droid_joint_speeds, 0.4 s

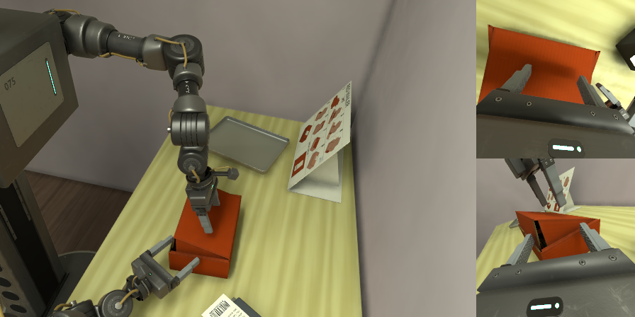R joints 47 41 -114 92 49 14 -122, 507 -120 94, 56 83 3, 83 -56 0, 90. L joints 91 -5 -108 77 -70 -9 -9, 569 -21 141, 26 -1 -97, -3 -100 0, 90. Torso joints 782. Base. Camera 661 -691 917, -4 77 -64, 99 12 8

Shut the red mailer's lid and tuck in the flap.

[0.00, 0.00, 0.00, -0.04, -0.01, 0.05, 0.03, 0.18, 0.14, 0.12, -0.15, 0.40, 0.09, 0.40, 0.29, 0.18, 0.004, 0.000, 0.000, 0.000]
